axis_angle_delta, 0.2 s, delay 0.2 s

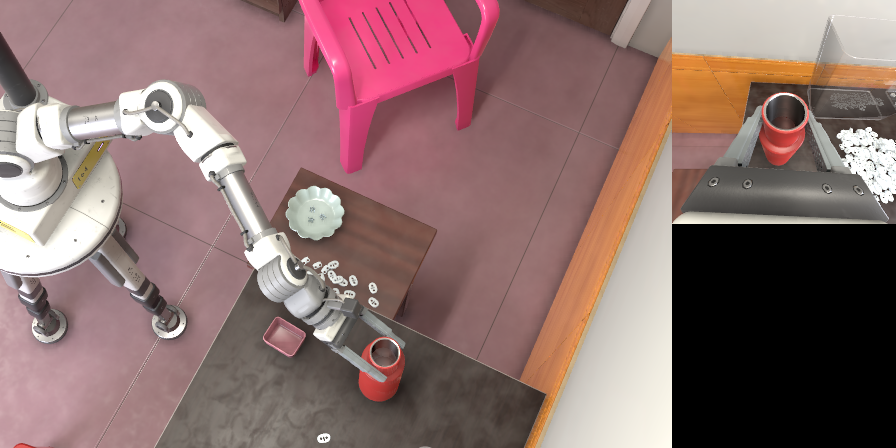R 810 -43 372, 82 -5 -57, -6 -100 0, 55. Camera 894 -408 1943, -16 32 -93, 90 45 0

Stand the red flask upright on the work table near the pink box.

position: 0.1 0.0 -1.0; gripper: 8.0
